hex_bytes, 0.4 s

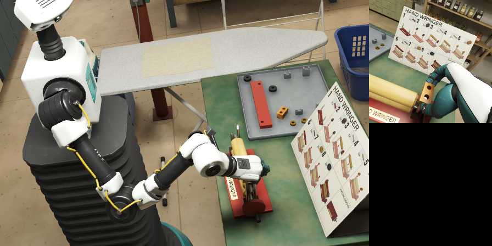R 51 1105 974, 6 94 34, 99 -10 8, 45, tips 14 15 125, 24 75 125, 6 75 125, -10 43 56, -22 42 51. Base. Camera 1291, -9 66 74, 99 14 0

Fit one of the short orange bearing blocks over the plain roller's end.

7D07F087E800800800AED800800800800800800800800800800800800800800800800800800
